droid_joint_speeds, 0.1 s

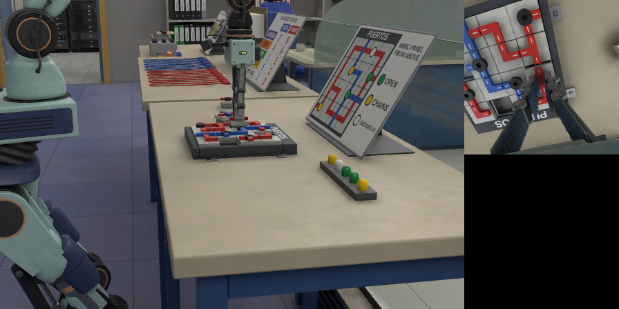R joints 0 31 -13 104 10 47 -3, 504 -84 919, -1 1 -100, 25 97 1, 11. Torso joints 350. Base. Camera -114 -1401 1217, 40 88 -27, 91 -42 0

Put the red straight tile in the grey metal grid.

[0.02, 0.12, 0.02, -0.05, 0.02, -0.05, -0.02, 1.00, -0.001, 0.000, 0.000, 0.00]
